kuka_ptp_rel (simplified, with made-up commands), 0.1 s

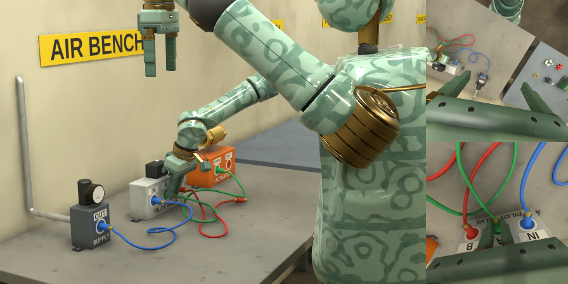R joints 100 46 -121 83 -119 60 -138, 591 -346 917, 33 -9 -94, 22 97 -2, 14. L joints 136 -1 -105 54 -94 128 -171, 482 -4 1303, 0 0 -100, 0 100 0, 110. Torso joints 359. Base. Camera 8 1237 1434, 27 -94 -22, -96 -28 -1

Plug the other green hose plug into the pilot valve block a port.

R: PTP_REL {A1 0.00, A2 -0.11, A3 -0.03, A4 -0.17, A5 0.17, A6 0.14, A7 -0.24}
R: GRIP(29.4)
